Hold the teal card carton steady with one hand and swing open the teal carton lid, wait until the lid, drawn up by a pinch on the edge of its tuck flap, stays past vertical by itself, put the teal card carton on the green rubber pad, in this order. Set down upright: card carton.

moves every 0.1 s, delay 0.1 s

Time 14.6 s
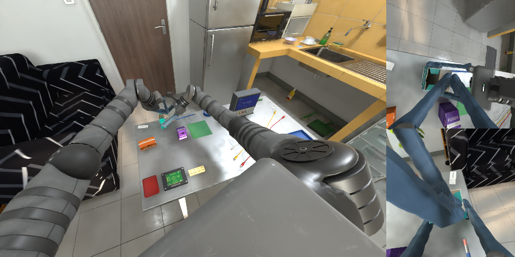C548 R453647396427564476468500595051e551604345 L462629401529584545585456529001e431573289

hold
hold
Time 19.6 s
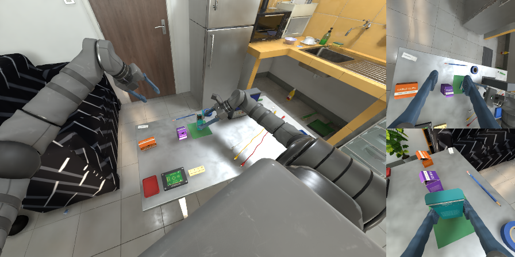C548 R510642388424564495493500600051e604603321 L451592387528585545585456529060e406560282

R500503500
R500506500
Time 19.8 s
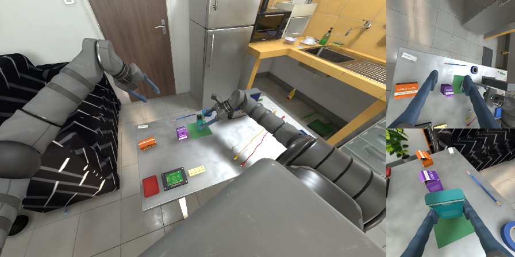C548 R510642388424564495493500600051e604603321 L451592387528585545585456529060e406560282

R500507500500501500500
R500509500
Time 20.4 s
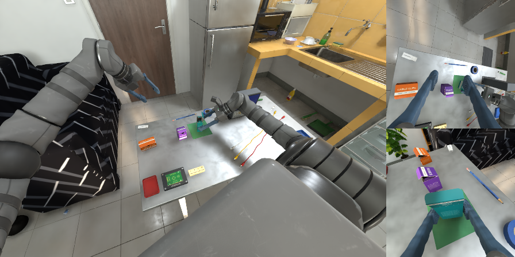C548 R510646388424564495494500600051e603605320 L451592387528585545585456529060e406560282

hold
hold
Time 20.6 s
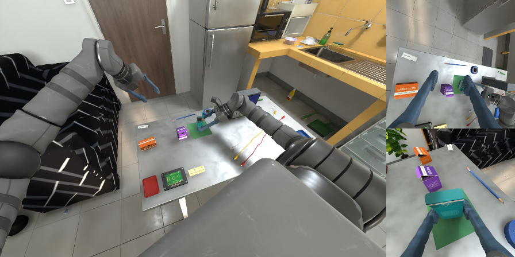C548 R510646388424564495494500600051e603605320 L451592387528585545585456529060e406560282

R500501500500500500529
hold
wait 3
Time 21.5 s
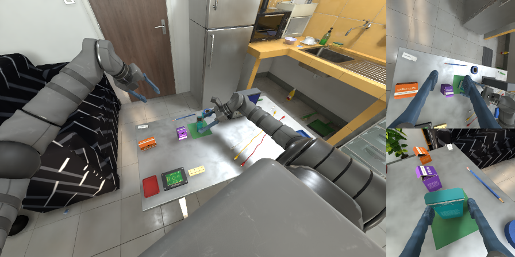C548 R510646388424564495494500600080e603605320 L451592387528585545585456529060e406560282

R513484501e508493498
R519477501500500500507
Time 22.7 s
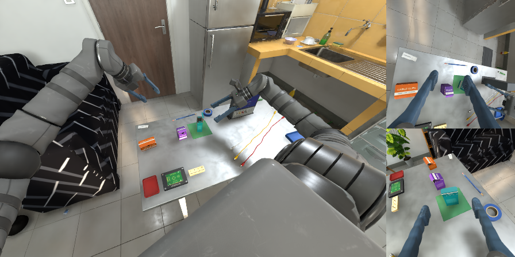C548 R530622389424564496495500600100e616591317 L451592387528585545585456529060e406560282

hold
hold
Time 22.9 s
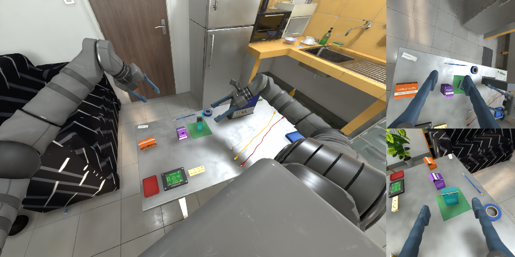C548 R530622389424564496494500600100e616591317 L451592387528585545585456529060e406560282

hold
hold
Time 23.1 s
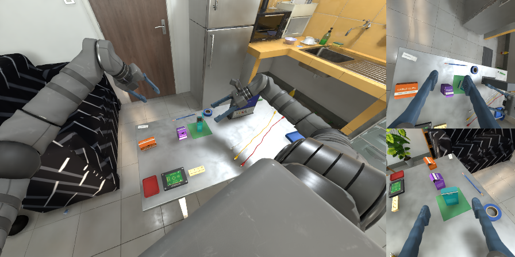C548 R530622389424564496494500600100e616591317 L451592387528585545585456529060e406560282

hold
hold
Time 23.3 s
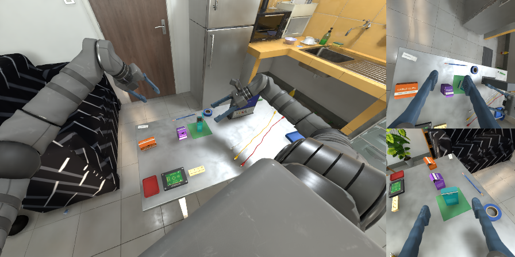C548 R530622389424564496494500600100e616591317 L451592387528585545585456529060e406560282

hold
hold
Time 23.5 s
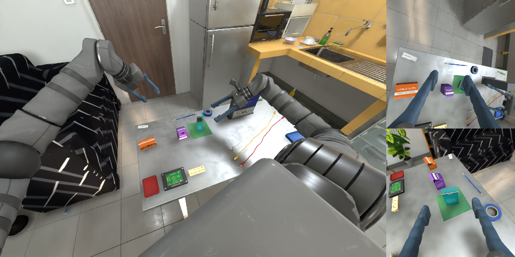C548 R530622389424564496494500600100e616591317 L451592387528585545585456529060e406560282

hold
hold
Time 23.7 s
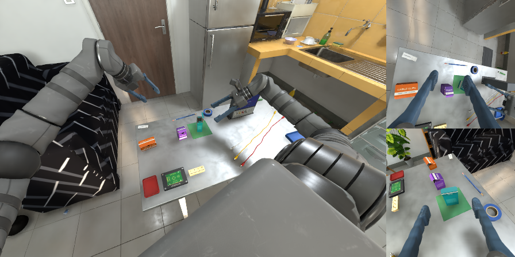C548 R530622389424564496494500600100e616591317 L451592387528585545585456529060e406560282

hold
hold
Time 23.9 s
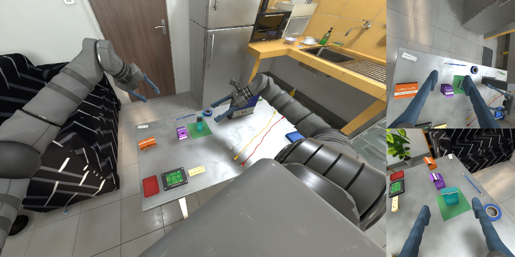C548 R530622389424564496494500600100e616591317 L451592387528585545585456529060e406560282

hold
hold
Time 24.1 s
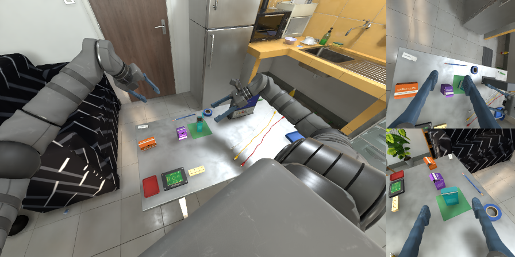C548 R530622389424564496494500600100e616591317 L451592387528585545585456529060e406560282

done
